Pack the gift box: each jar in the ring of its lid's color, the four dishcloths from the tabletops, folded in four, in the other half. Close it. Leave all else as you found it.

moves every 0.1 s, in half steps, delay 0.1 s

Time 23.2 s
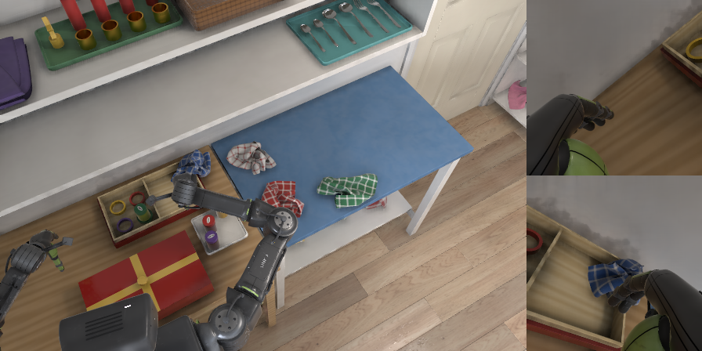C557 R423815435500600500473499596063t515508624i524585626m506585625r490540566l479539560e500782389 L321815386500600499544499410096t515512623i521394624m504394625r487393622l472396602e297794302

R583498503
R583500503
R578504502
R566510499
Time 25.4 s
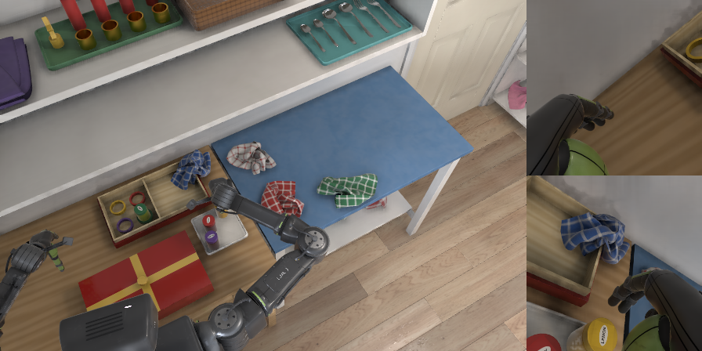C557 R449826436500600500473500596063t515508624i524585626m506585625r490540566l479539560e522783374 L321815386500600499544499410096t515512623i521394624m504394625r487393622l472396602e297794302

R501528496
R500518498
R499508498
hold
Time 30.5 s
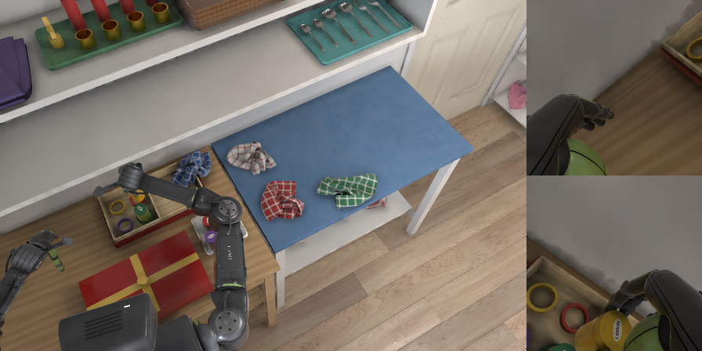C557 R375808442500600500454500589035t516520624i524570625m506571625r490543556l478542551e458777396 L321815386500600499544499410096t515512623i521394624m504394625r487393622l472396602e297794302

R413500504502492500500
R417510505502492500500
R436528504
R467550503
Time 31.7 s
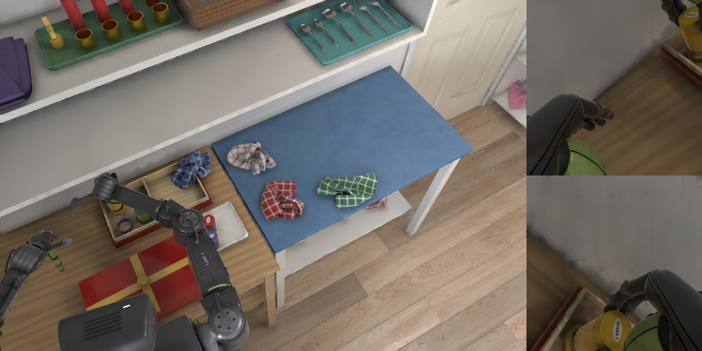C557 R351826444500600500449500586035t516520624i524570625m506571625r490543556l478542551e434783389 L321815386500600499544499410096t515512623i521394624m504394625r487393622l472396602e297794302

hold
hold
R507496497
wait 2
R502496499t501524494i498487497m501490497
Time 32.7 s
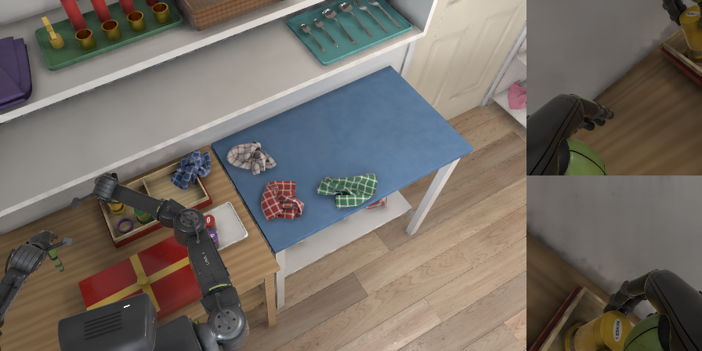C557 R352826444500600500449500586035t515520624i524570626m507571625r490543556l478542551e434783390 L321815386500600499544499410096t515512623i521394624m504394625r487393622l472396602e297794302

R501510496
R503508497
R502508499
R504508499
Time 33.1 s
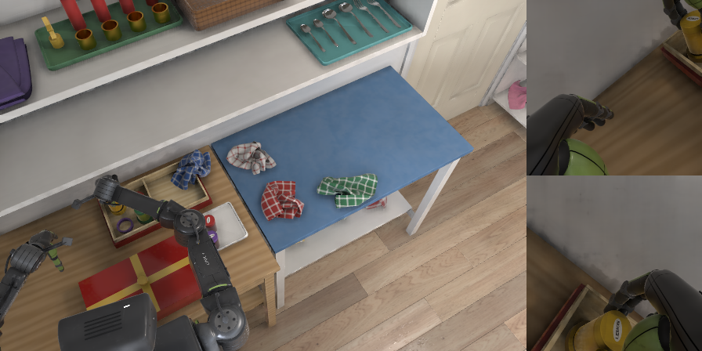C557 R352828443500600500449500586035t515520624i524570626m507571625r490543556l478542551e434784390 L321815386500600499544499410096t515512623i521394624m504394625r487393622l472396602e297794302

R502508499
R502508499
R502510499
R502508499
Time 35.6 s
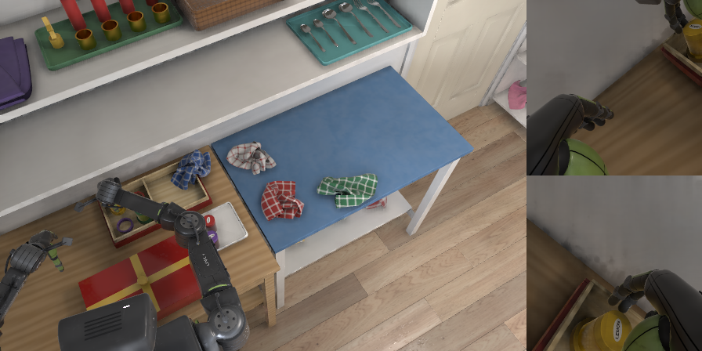C557 R352833443500600500449500586063t515508624i524586626m506586625r490540562l479539558e434786389 L321815386500600499544499410096t515512623i521394624m504394625r487393622l472396602e297794302

hold
Rr500501501l500500501
Rr500501501
Rr500501501
hold
R502496499
R502482499
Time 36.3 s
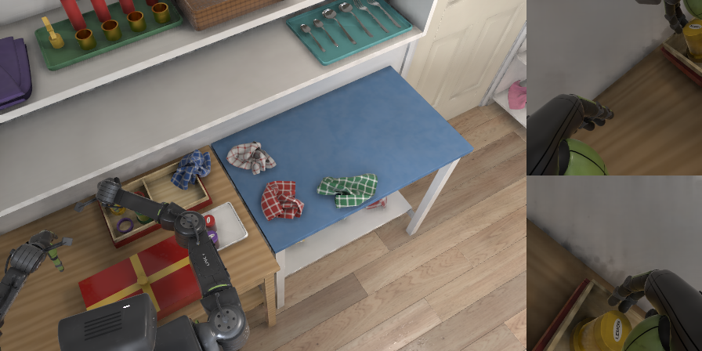C557 R352833443500600500449500586063t515508624i524585626m506586625r490540566l479539560e434786389 L321815386500600499544499410096t515512623i521394624m504394625r487393622l472396602e297794302

R502466499
R502442499
R507428497
R527428492502506500500
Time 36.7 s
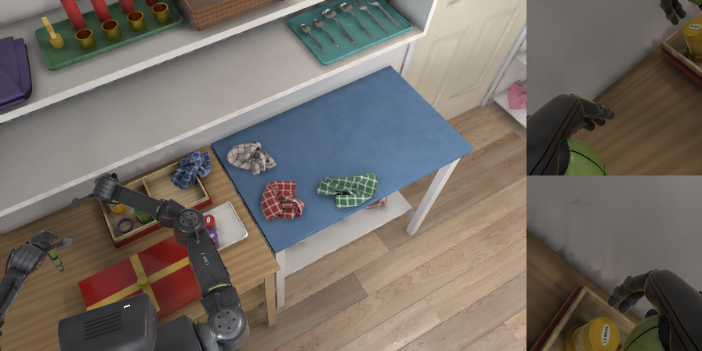C557 R352824444500600500449500586063t515508624i524585626m506586625r490540566l479539560e434783390 L321815386500600499544499410096t515512623i521394624m504394625r487393622l472396602e297794302

R551446485500516500500
R572468482500524500500
R583488478500528500500
R588500475498528500500
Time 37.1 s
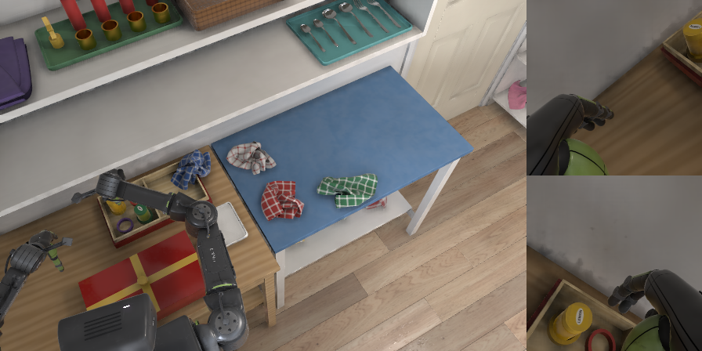C557 R360815441499600501458499591063t515508624i524585626m506586625r490540566l479539560e444777393 L321815386500600499544499410096t515512623i521394624m504394625r487393622l472396602e297794302

R588502475498528500500
R590500476498530500500
R590500476498530500500
R588500475498530500500e559510503
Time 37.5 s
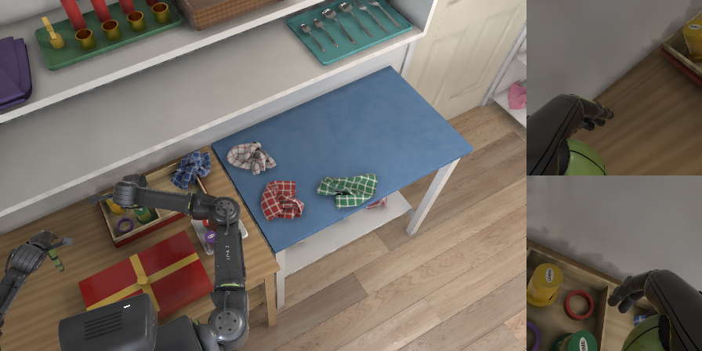C557 R381815435499600501481499598063t515508624i524585626m506586625r490540566l479539560e460778396 L321815386500600499544499410096t515512623i521394624m504394625r487393622l472396602e297794302

R588500475498530500500
R587500477499530498500
R588500475499530498500
R586502475498530500500
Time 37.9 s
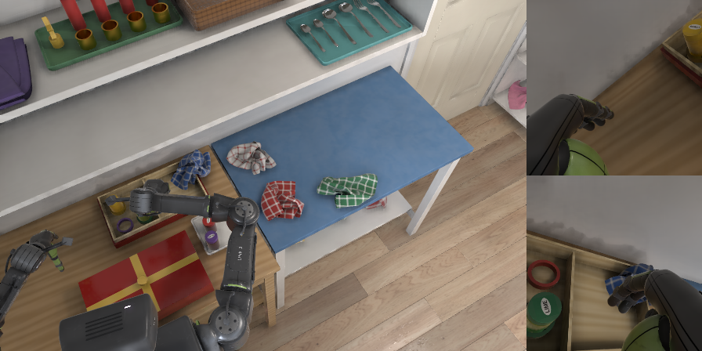C557 R399815431499600501503499600063t515508624i524585626m506586625r490540566l479539560e473779396 L321815386500600499544499410096t515512623i521394624m504394625r487393622l472396602e297794302

R588500475498530500500
R588500475498530500500e560494487
R588500475498530500500e559474483 Le500496500
R587500477499530498500e562458480
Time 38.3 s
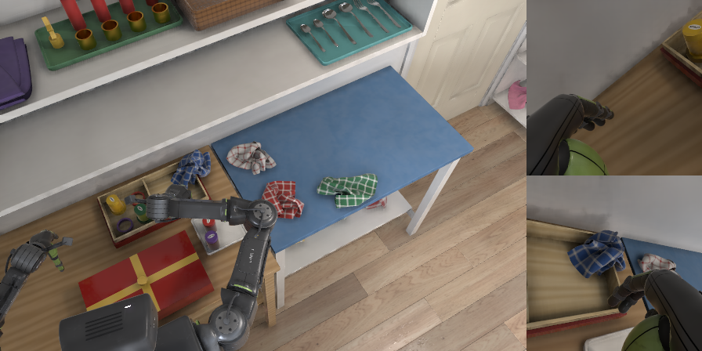C557 R418815425499600501524499597063t515508624i524585626m506586625r490540566l479539560e486779394 L321815386500600499544499410096t515512623i521394624m504394625r487393622l472396602e297794302

R584500476499530498500e556464478
R575502478498528500500e546470478
R566508480498526500500e544484479
R544522486500516500500e528500486
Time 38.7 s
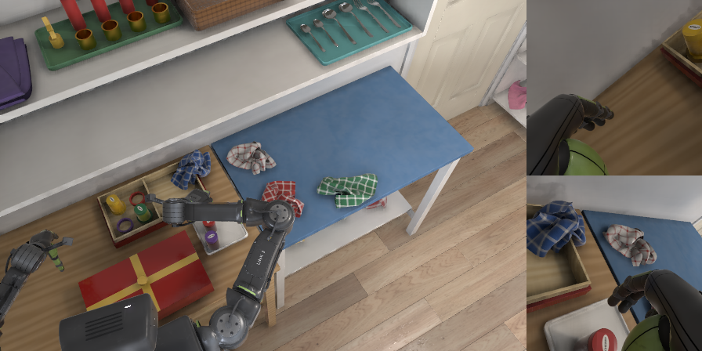C557 R435816421499600501545500590063t515508624i524585626m506586625r490540566l479539560e499771389 L321815386500600499544499410096t515512623i521394624m504394625r487393622l472396602e297794302

R522532493
R507532496
R502524499
R500512498
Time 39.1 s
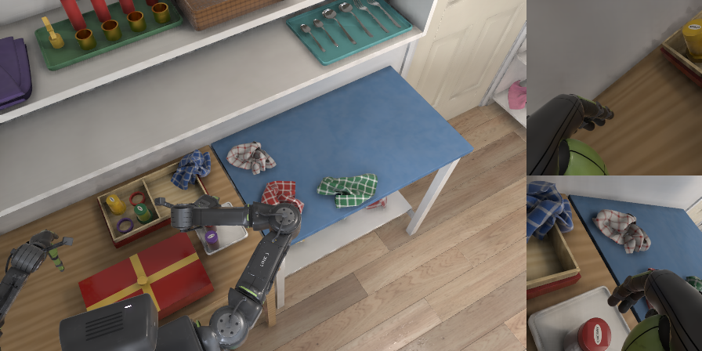C557 R440822420499600501549500587063t515508624i524585626m506586625r490540566l479539560e503773387 L321815386500600499544499410096t515512623i521394624m504394625r487393622l472396602e297794302

hold
hold
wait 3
R498498500
R496498499
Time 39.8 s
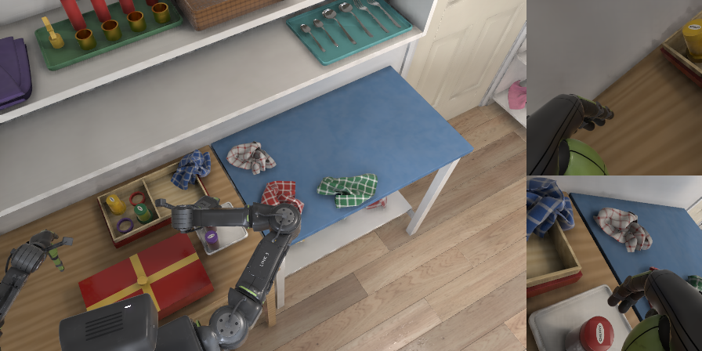C557 R440824420500600501549500587063t515508624i524585626m506586625r490540566l479539560e503773387 L321815386500600499544499410096t515512623i521394624m504394625r487393622l472396602e297794302

hold
hold
hold
R502512499
R502526499
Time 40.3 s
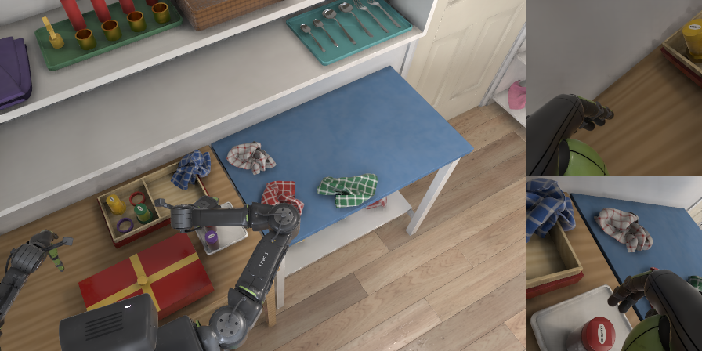C557 R439824420500600501548500587063t515508624i524585626m506586625r490540566l479539560e503773387 L321815386500600499544499410096t515512623i521394624m504394625r487393622l472396602e297794302

R502534500
R502534500
R502528500
R502520499
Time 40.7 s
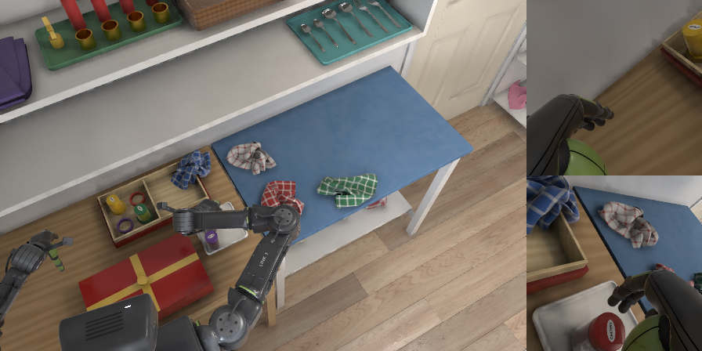C557 R439830420500600501548500588063t515508624i524585626m506586625r490540566l479539560e503776388 L321815386500600499544499410096t515512623i521394624m504394625r487393622l472396602e297794302

R500508498
hold
hold
Rt500505500i500496500m500495500
hold
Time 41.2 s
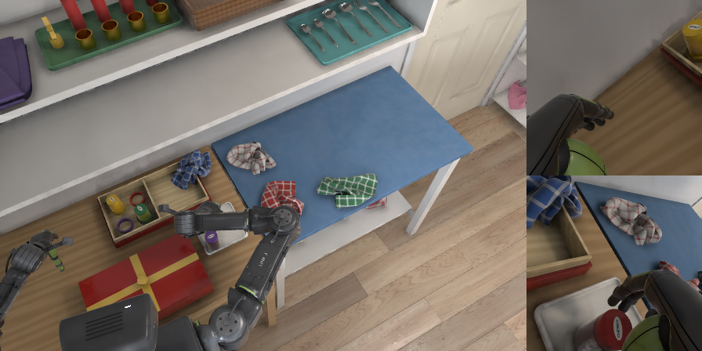C557 R440833420500600501548499587063t515508624i524585626m506586625r490540566l479539560e503777388 L321815386500600499544499410096t515512623i521394624m504394625r487393622l472396602e297794302

Ri500496500m500495500
Rt499504500i500495500m500495500
Rt499504500i500495500m500495500
Rt500504500i500495500m500495500
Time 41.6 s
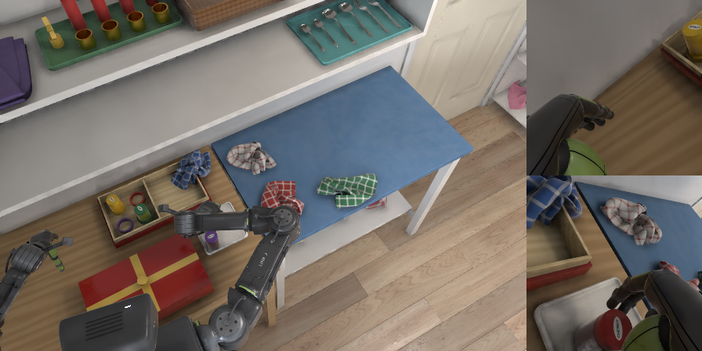C557 R440833420500600501548499587052t515513624i524580626m506580625r490540566l479539560e503777388 L321815386500600499544499410096t515512623i521394624m504394625r487393622l472396602e297794302

Rt500504500i500494500m500495500
Rt500504500i500494500m500495500
Rt500504500i500494500m500495500
Rt500504500i500494500m500495500
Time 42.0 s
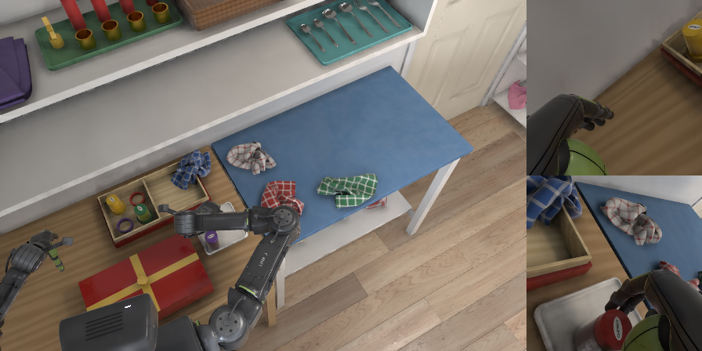C557 R440833420500600501548499587041t515518624i524573626m506574625r490540566l479539560e503777388 L321815386500600499544499410096t515512623i521394624m504394625r487393622l472396602e297794302

R500498498i500497499m500499499
Rt501513497i499494498m500496498r500500498l500500498
Rt502522495i499491497m500492497r500500497l501500497
Rt502524494i498489497m500490497
Ri498487497m500489497r500500497l501501497
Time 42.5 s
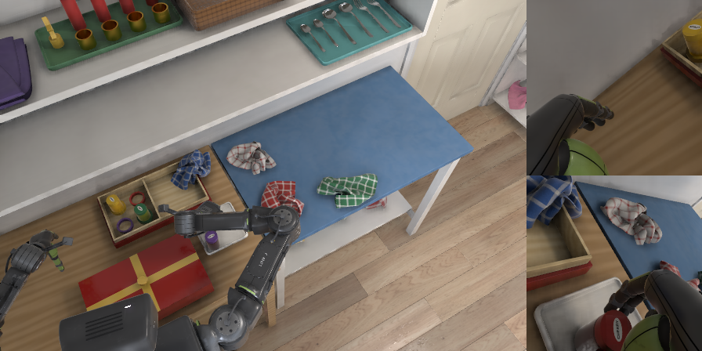C557 R440833420500600501548500587036t515520624i524571625m506571625r490540564l479539558e503777388 L321815386500600499544499410096t515512623i521394624m504394625r487393622l472396602e297794302

Rr500500497
Rl500500498
Rr500500497l500500498
hold
Rt502523494r500501497l500501498
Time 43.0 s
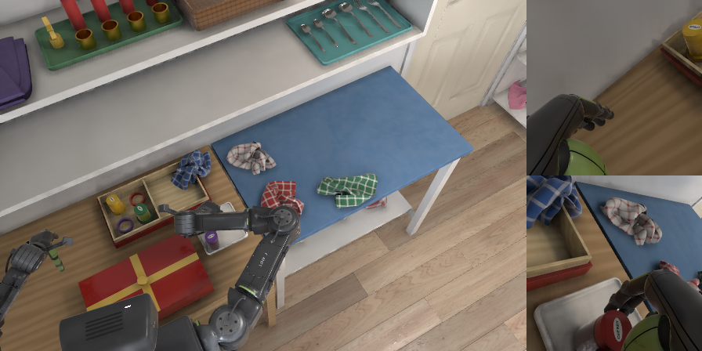C557 R440833420500600501548499587035t515520624i524570625m506571625r490540560l479540554e503777388 L321815386500600499544499410096t515512623i521394624m504394625r487393622l472396602e297794302

hold
R500488498l500501498
R500472498r499501499
R500450498
R500428498
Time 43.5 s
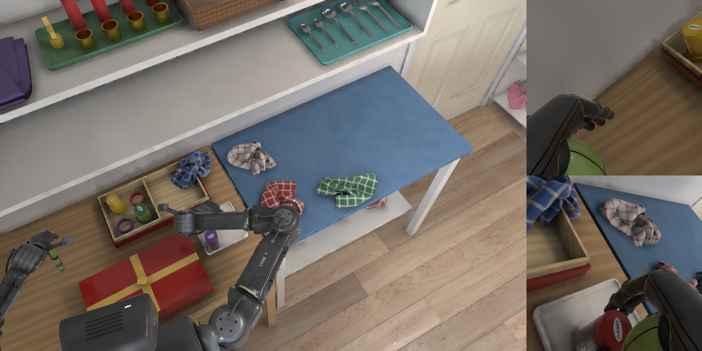C557 R440832420500600501548500587035t515520624i524570625m506571625r490541557l478541552e503777387 L321815386500600499544499410096t515512623i521394624m504394625r487393622l472396602e297794302

R499416498r500501499l500501499
R496410501e490454500
R477424509498496500500e476448505
R448452521500486500500e458464515
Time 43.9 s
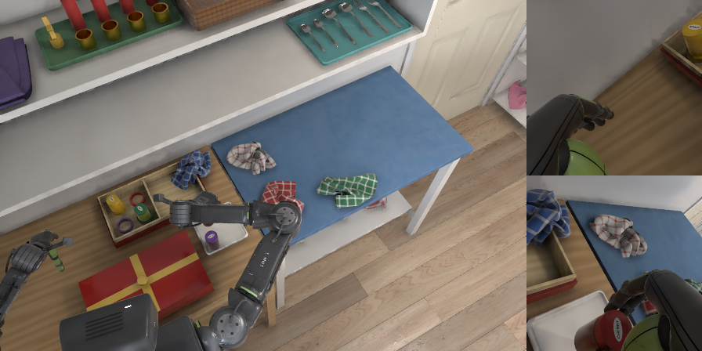C557 R440817420499600501548500587035t515520624i524570625m506571625r490542556l478542551e503770387 L321815386500600499544499410096t515512623i521394624m504394625r487393622l472396602e297794302

R427480530500478498500e444482522
R418492534500476500500e439490523
R418496534500476500500
R418496534502476500500
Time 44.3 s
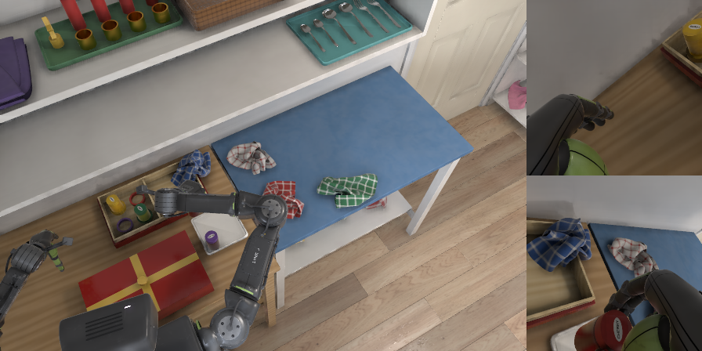C557 R426809427500600500537500593035t515521624i524570625m506571625r490542556l478542551e492764391 L321815386500600499544499410096t515512623i521394624m504394625r487393622l472396602e297794302

R421496533502478500500
R418496534501476502500
R420496535501476502500
R420496535502478500500
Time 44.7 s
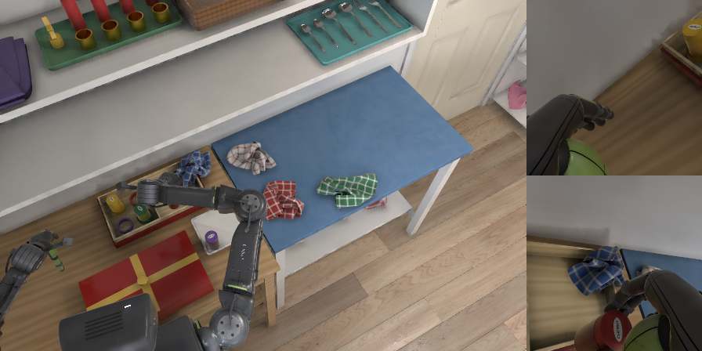C557 R408809435500600500520500598035t515521624i524570625m506571625r490542556l478542551e478763394 L321815386500600499544499410096t515512623i521394624m504394625r487393622l472396602e297794302

R418498534502476500500
R420498535502476500500e434518503
R420498537501476502500e428516500
R420498535501478502500
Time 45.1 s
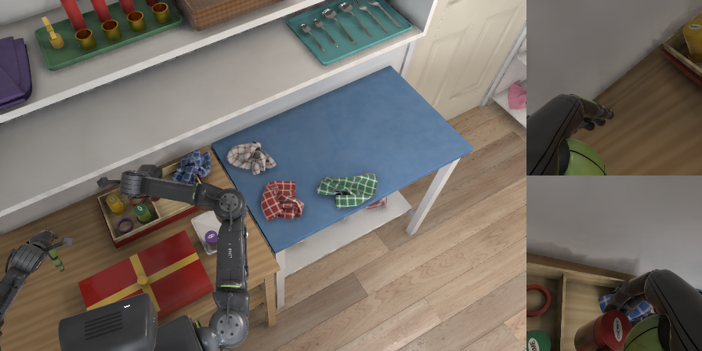C557 R390808443501600500502500600035t515521624i524570625m506571625r490542556l478542551e464765395 L321815386500600499544499410096t515512623i521394624m504394625r487393622l472396602e297794302

R422502533502478500500
R425510532502476500500
R443530526501482502500
R468552515501492502500
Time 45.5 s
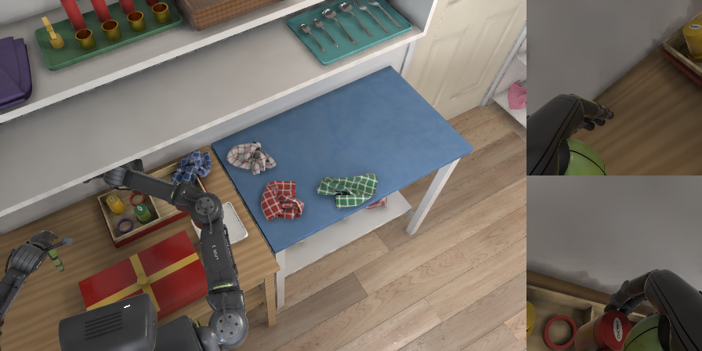C557 R373810450501600499485501599035t515521624i524570625m506571625r490542556l478542551e447767393 L321815386500600499544499410096t515512623i521394624m504394625r487393622l472396602e297794302

R490562506
R502556500
R504544499502500500500
R502528499
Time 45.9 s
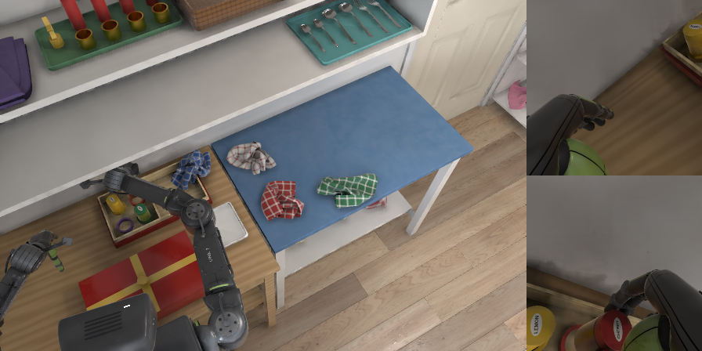C557 R368820452500600500481500598035t515521624i524570625m506571625r490542556l478542551e442773393 L321815386500600499544499410096t515512623i521394624m504394625r487393622l472396602e297794302

R502516499
hold
hold
hold
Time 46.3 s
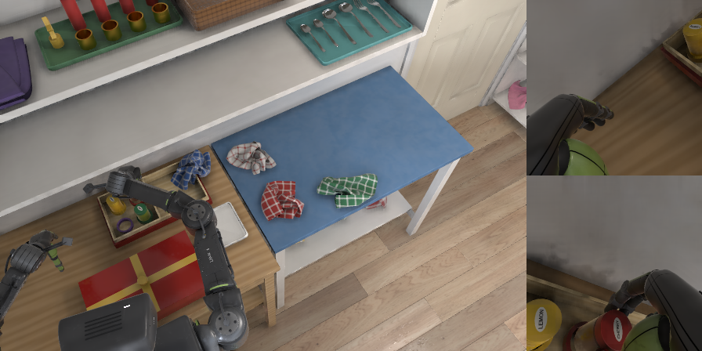C557 R369826452500600500481500598035t515521624i524570625m506571625r490542556l478542551e443776393 L321815386500600499544499410096t515512623i521394624m504394625r487393622l472396602e297794302

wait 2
R505498497
Rt501523494i499488497r500501500
R504498499
R502496499
